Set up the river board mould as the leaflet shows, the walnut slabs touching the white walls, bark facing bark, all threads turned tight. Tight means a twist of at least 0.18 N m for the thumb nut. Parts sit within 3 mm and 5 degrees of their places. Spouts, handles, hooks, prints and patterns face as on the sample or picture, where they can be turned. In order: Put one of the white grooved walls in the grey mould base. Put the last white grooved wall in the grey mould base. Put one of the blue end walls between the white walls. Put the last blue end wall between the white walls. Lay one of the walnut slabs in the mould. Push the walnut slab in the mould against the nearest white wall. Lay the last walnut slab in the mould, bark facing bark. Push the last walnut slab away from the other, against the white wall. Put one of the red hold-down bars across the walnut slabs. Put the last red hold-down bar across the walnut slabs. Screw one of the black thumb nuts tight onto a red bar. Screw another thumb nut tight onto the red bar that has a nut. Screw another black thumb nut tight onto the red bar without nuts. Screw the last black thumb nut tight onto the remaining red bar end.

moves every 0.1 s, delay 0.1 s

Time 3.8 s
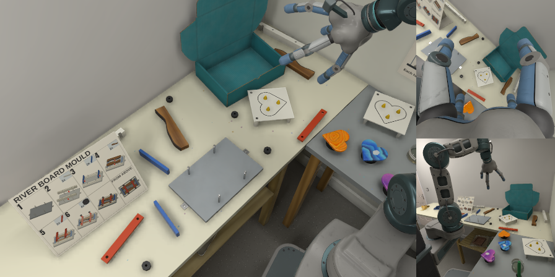C556 R562654420442573535566517573160t500407658i593500658m500593658r407500658e621623338

hold
B500500495
B500500482
B500500465
R501500500 B500500449
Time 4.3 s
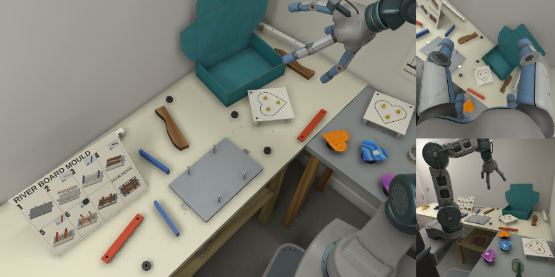C556 R566654422443573537568517571160t500407658i593500658m500593658r407500658e621623338

R502500500 B500500439
B500500434
B500500434
B500500439
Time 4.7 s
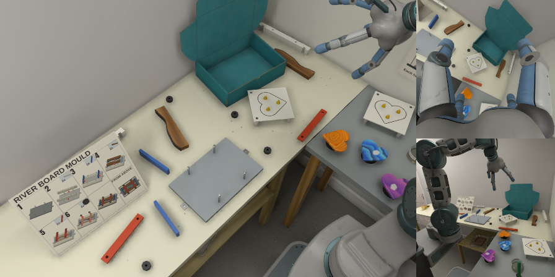C556 R590655427451573547580517557160t500407658i593500658m500593658r407500658e628623334

B500500449
B500500463
R499500500 B500500479
B503500496
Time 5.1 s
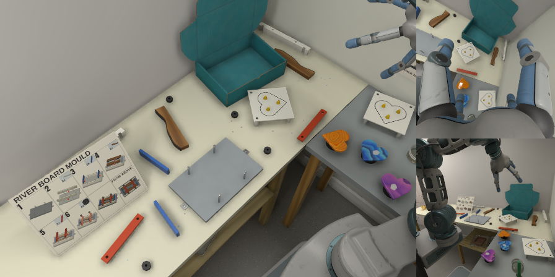C556 R608654427458573554588517545160t500407658i593500658m500593658r407500658e633623330

R498500501 B514500509
B529501518
R497501503 B543501524
B551501527
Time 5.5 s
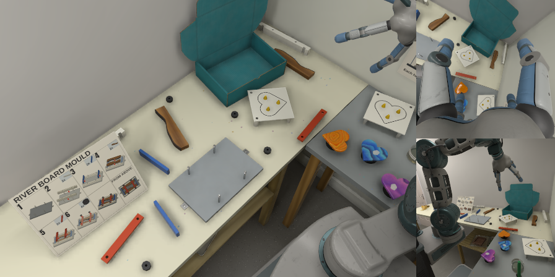C556 R602654432457573553587517547160t500407658i593500658m500593658r407500658e628623335

R499500500 B553501528
B550501528
B542501522
B528501515
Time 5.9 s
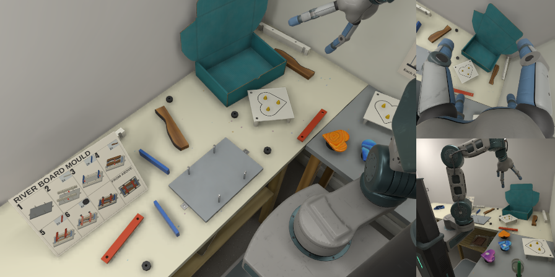C556 R572655451452573549582517555160t500407658i593500658m500593658r407500658e611623355

B512500506
R503499498
hold
hold
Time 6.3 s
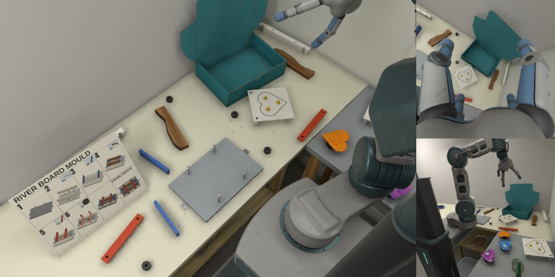C556 R566654454451573548581517556160t500407658i593500658m500593658r407500658e605623361

hold
hold
R501503503502499498500t500504500i496500500m500496500r504500500
R501507507504497495500t500512500i488500500m500488500r512500500
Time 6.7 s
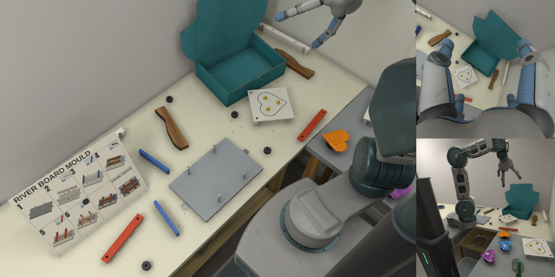C556 R567655454452573548581517556160t500407658i593500658m500593658r407500658e605623360

R501512510506495491500t500512500
R502514513508494488500t500511499i489500499m500489499r511500499
R503515514509493487500t500511499i490500499m500489499r511500499
R503516514509493486500t500512500i489500500m500489500r511500500
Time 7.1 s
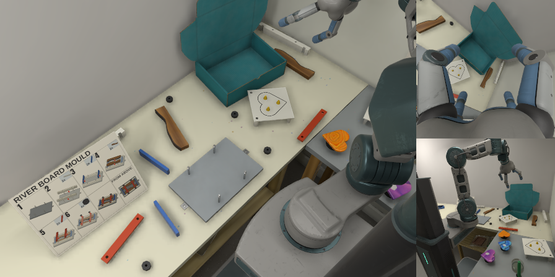C556 R568660459457574552577500563139t500422657i579500658m500579658r421500658e603623359

R503515513509493485500t500513500i488500500m500488500r512500500
R503514513509493485500t500513500i488500500m500488500r512500500
R503514513509493485500t500512500i488500500m500488500r512500500
R503514512509494484500t500512500i488500500m500488500r512500500
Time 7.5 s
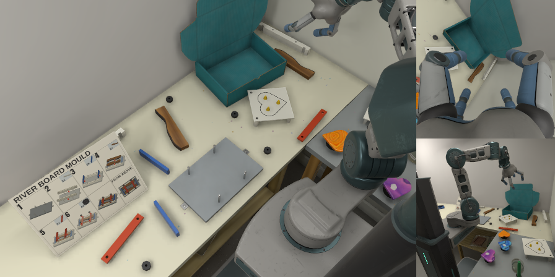C556 R569666465467574558567476570108t500438657i566500657m500565657r435500657e600623358

R502513511508494484500t500512500i488500500m500488500r512500500
R502513511507493484500t500512500i488500500m500488500r512500500
R503513512507493484500t500512500i488500500m500488500r512500500
R502513512507493484500t500510500i488500500m500488500r512500500
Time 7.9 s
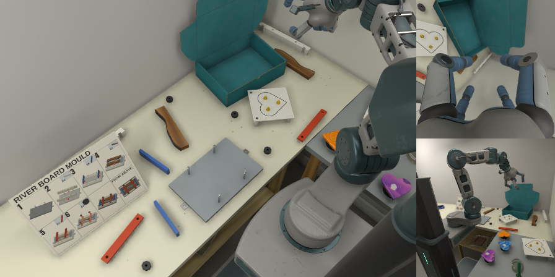C556 R570672470477573564551453572079t500453657i552500658m500551658r449500658e598624358

R501513511506493483500t500505500i489500500m500489500r511500500
R502513511506493483500t500503500i495500500m500495500r505500500
R502513511506493484500t500501500
R502513511505493484500t500506499i492500498m500492498r508500498
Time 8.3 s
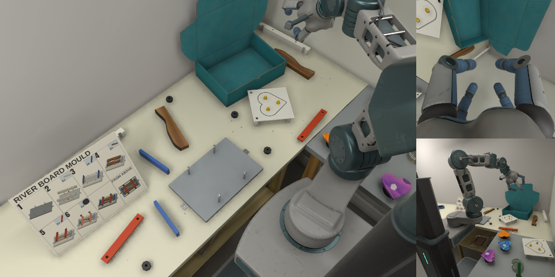C556 R571678476487571569530436571061t500461657i541500658m500541658r459500658e596624360

R502513511504493484500t500501500i499500500m500499500r501500500
R501513512504493483500t500505499i491500498m500491498r509500498
R502513512504493483500t500498501i501500501m500501501r499500501e497498514
R502513511503492484500
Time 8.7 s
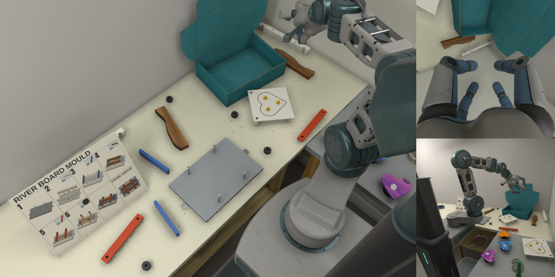C556 R572684481496568573505427568051t500465657i536500657m500535657r465500657e594623365

R503513511503492484500m500504501r496500501
R502514512502491484500
R502515514501490485500i501500500
R505515514500490486500
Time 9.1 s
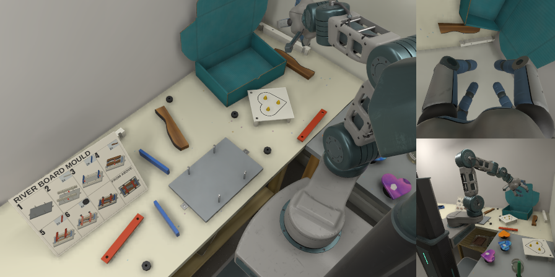C556 R573689485502565576482425564057t500462658i538500658m500538658r462500658e592623371

R504515514499489486500
R503515514498488486500
R503515514497489486500
R504515513496489486500
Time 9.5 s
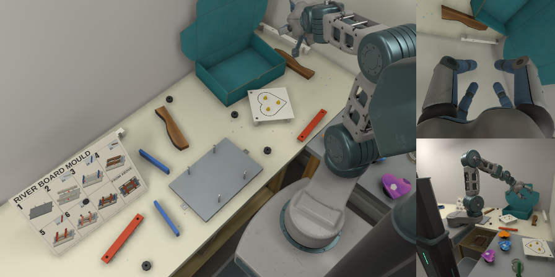C556 R575696492503565576453434559058t500462658i538500658m500539658r461500658e589623379

R502514513495489486500
R503513513494490486500
R503514513493490486500
R503514514493489487500
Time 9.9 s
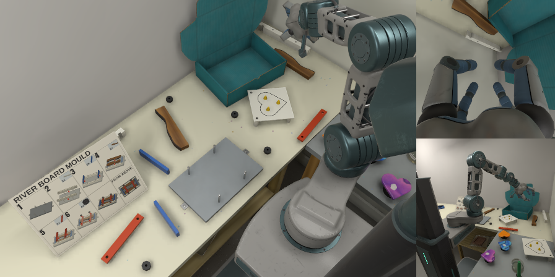C556 R576702497505569572434448555058t500462658i538500658m500539658r461500658e586625388

R503514514493489488500
R503514514492489488500
R503514514492489487500
R503514514492489488500
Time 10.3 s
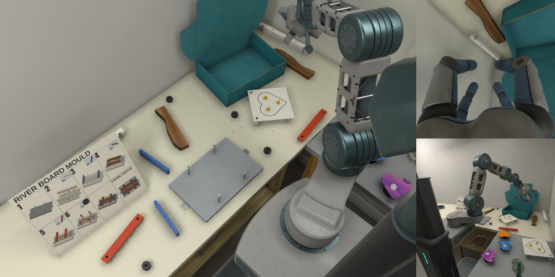C556 R577709504509576564416471546058t500462658i538500658m500539658r461500658e584628397

R503514514492489489500
R502515514491489489500
R503516514491488489500
R503516515491488489500
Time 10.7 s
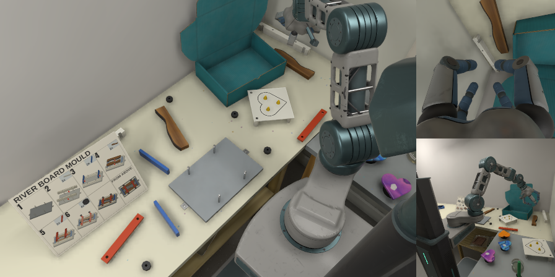C556 R578715510512582556406492533058t500462658i538500658m500539658r461500658e581632407

R504516515491488490500
R503517516491488490500
R504519516491488490500
R503519515491488491500
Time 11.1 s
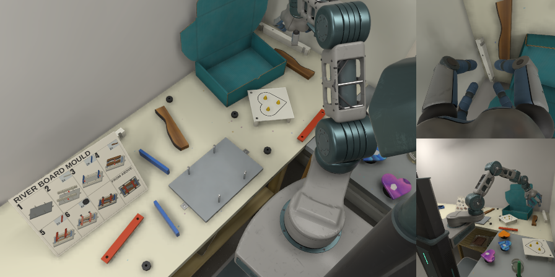C556 R580723516516587547402510515058t500462658i538500658m500539658r461500658e577639418

R503518513492489493500
R503515510494491495500
R502510506497495496500
R500505503499497498500
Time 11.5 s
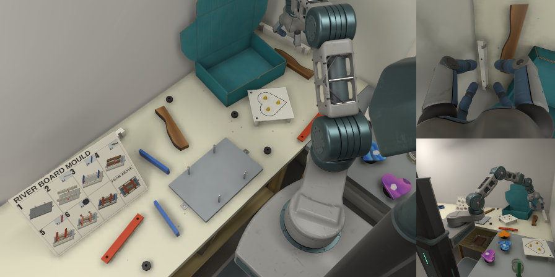C556 R581730521518590540402521498058t500462658i538500658m500539658r461500658e575647427

hold
R500500500500500500500
R500500500
hold
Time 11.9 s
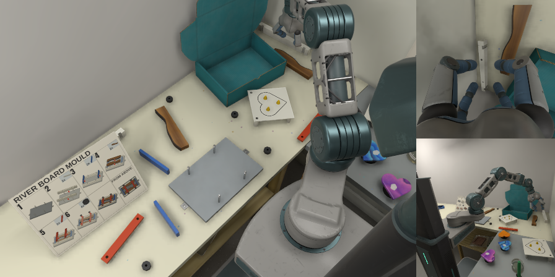C556 R581731522519590540402522497058t500462658i538500658m500539658r461500658e574648429

R500501501t500502500i499500500m500499500r501500500
R501505505t500505498i493500498m500493498r507500498
R501511510499500501500t500501500i499500500m500499500r501500500
R501517515i499500500m500499500r501500500
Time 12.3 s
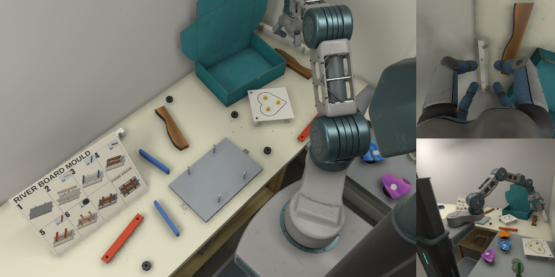C556 R581732523519590540402522497051t500465657i535500657m500536657r464500657e574649429

R502520518499500501500
R502520518499500501500
R501519517499501501500
R501514513
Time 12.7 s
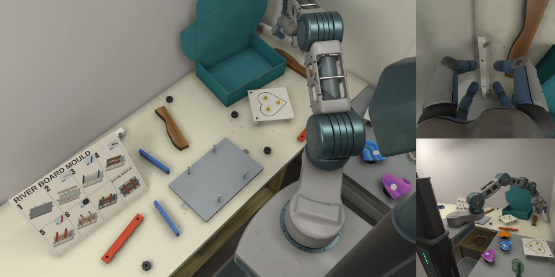C556 R582740529517591538402520496053t500464658i536500657m500536657r464500657e573659437

R501509508500500501500
R501503504
hold
R499500500
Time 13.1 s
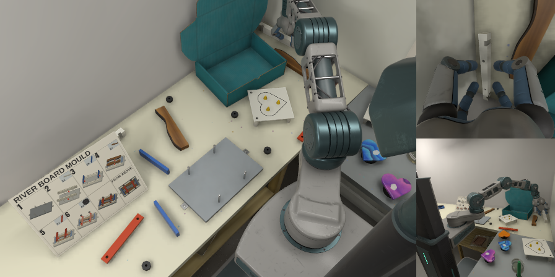C556 R582744534516592537402519497053t500464658i536500657m500536657r464500657e572666440

hold
R501501500
R503507505
R504514509500500499500
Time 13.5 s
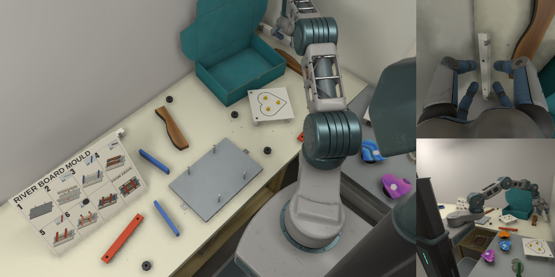C556 R582744534516591537402519497053t500464658i536500657m500536657r464500657e572666440

R504519510
R504521509t500507499i495500500m500495500r505500500
R504517507t500513499i489500500m500489500r511500500
R502512504t500513500i489500500m500489500r511500500
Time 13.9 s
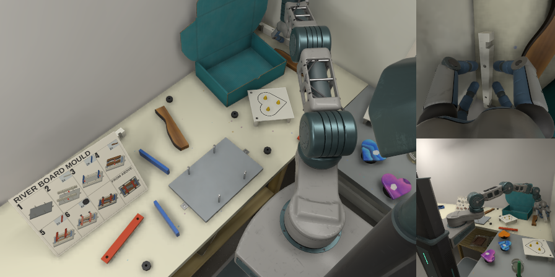C556 R584753538517592537402520497048t500467657i534500657m500534657r466500657e571676444

R500506502t500501500i495500500m500495500r505500500
Rt500506497i489500495m500489495r511500495
R500504501t500518490i472500484m500473485r526500485
Rt500528483i460500472m500461473r538500473
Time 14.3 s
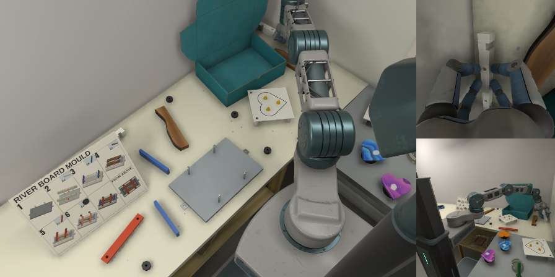C556 R584754539517591537402520497034t500473657i527500657m500526657r475500657e571679445

R500503499i460500472r536500475
R501504500r533500478
Rt500525486
R500503499
